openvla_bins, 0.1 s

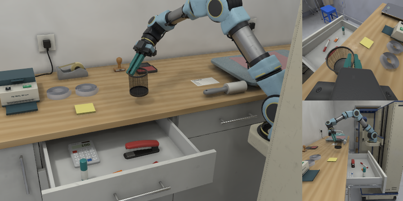R -85 -119 1352, -46 85 -24, -80 -29 53, 8. Camera 1537, 2 -90 -44

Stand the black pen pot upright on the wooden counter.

125 133 139 122 126 132 0
